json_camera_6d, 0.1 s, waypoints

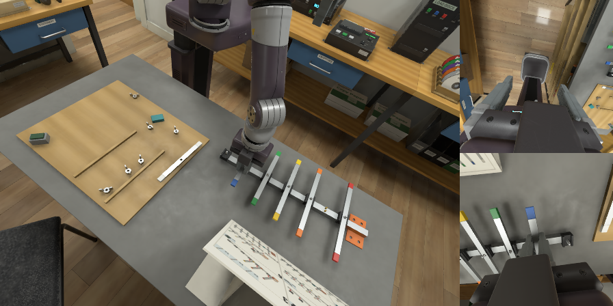R 40 41 628, -16 56 81, -87 -47 16, 13. L 300 -440 695, -16 56 81, -55 64 -54, 94. Base. Camera 593, 16 -56 -81
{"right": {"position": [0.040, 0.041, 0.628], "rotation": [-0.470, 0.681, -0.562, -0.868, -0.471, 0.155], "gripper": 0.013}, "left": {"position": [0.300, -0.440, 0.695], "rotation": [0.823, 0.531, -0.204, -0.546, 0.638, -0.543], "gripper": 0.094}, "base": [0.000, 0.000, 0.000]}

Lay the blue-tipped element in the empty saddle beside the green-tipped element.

{"right": {"position": [0.039, 0.042, 0.629], "rotation": [-0.464, 0.682, -0.566, -0.873, -0.462, 0.159], "gripper": 0.000}, "left": {"position": [0.299, -0.441, 0.695], "rotation": [0.823, 0.530, -0.205, -0.546, 0.637, -0.544], "gripper": 0.094}, "base": [0.000, 0.000, 0.000]}
